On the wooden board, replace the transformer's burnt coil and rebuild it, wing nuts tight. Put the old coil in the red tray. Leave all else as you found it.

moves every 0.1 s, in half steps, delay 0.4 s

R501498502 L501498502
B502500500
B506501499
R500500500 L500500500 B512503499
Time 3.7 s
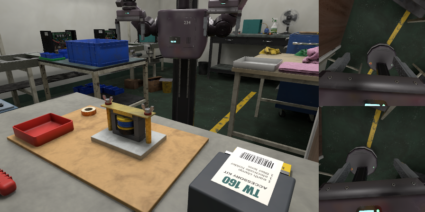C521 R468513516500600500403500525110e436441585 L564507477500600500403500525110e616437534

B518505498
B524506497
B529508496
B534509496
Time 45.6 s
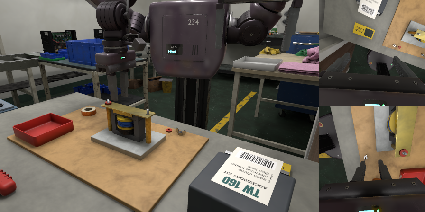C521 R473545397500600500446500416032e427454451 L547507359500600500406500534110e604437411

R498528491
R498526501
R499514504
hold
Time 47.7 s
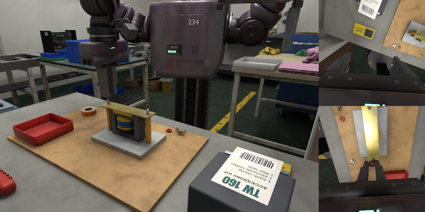C521 R470537380500600500446500416016e434452444 L547507358500600500406500534110e604437411

R522580540e494530476
R515574527e501528473
R508556515e500526477
R502534507e502518484
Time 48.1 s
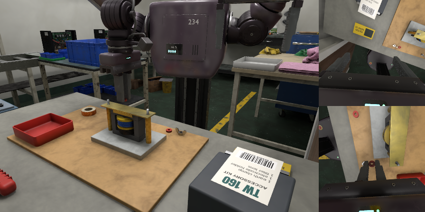C521 R478547392500600500446500416016e430455445 L547507359500600500406500534110e604436411

R499512502
hold
hold
hold
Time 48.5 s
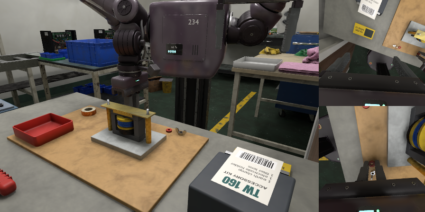C521 R482563398500600500446500416016e429461440 L547507358500600500406500534110e604436410

R499500502500500500532
hold
hold
hold
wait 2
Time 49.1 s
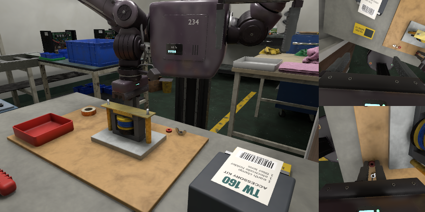C521 R482564398500600500446500416016e429462440 L547507358500600500406500534110e604436411

hold
hold
R500484500
R501458498
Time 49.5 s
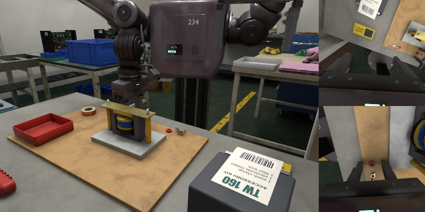C521 R481564398500600500446500416048e429462440 L547507358500600500406500534110e604437411

R501432490
R500414477
R503414459e527462508
R504428441e542466491
R503448424
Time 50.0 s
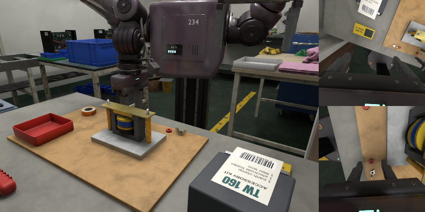C521 R481560398500600500446500416048e428460441 L547507358500600500406500534110e604436411

R502470411
R502492420
R502510440
R502522463
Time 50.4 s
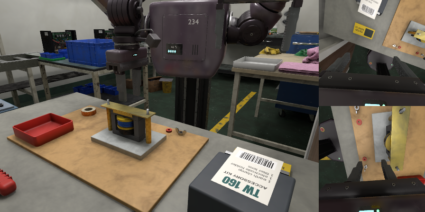C521 R482541387500600500446500416048e434453443 L547507359500600500406500534110e604436410

R500530485
R498526499
hold
hold
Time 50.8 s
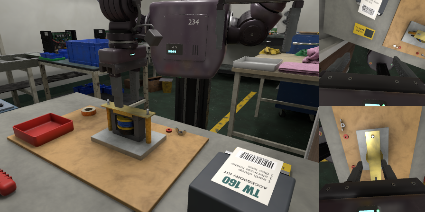C521 R483541370500600501446501416048e444453435 L547507358500600500406500534110e604436411

hold
R499498502500500500460
R499498502500500500460
R499500502500500500460
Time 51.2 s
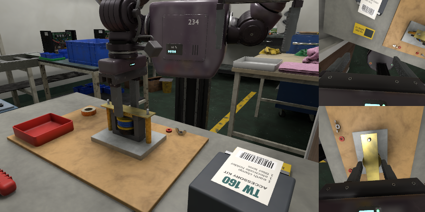C521 R482545369500600500446500416048e444456432 L547507358500600500406500534110e604436411

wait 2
R501498504500500500465
R501494504
R499476502
R498456501e513478512
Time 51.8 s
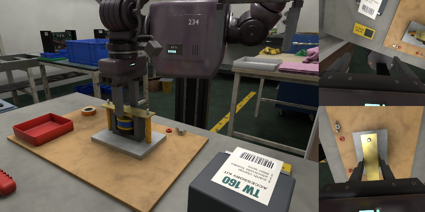C521 R482545369500600500446500416035e444456432 L547507358500600500406500534110e604436411

R492458498
R482472491
R461500476
R441526460
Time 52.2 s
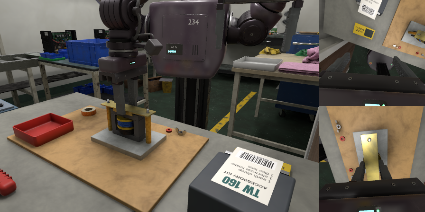C521 R482544370500600501446501416034e444455433 L547507358500600500406500534110e604436411

R433550456
R435568459
R447580468
R460584478e486560469
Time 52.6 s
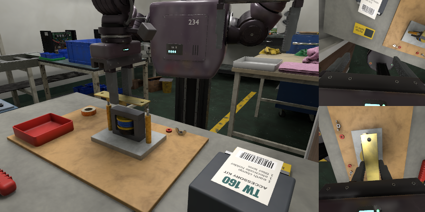C521 R478538366500600501446500416034e446453434 L547507359500600500406500534110e604437411

R479572488e486554477
R490552497e490542483
R499524502
R501506502
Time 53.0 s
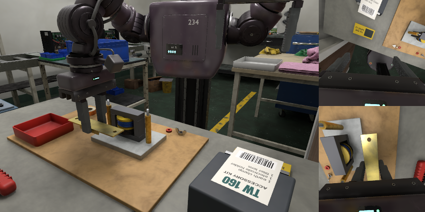C521 R464552357500600501446501416034e444462428 L547507358500600500406500534110e604437411

hold
hold
R501500502500500500511
hold
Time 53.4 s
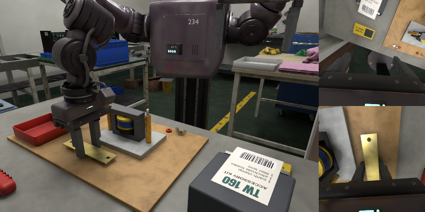C521 R461564355500600501446501416034e442470424 L547507358500600500406500534110e604436411

hold
hold
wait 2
R499494504
R499474504
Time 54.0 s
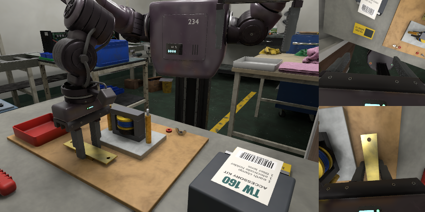C521 R461564355500600501446500416034e442470424 L547507358500600500406500534110e604436411

R501450504
R512428510
R524416519
R541422530
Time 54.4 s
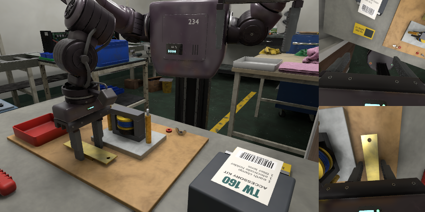C521 R462564355500600501446500416045e442470424 L547507358500600500406500534110e604436411

R555436541
R564458545500500500500e513464520
R564478545e516466517
R551498539e509486507
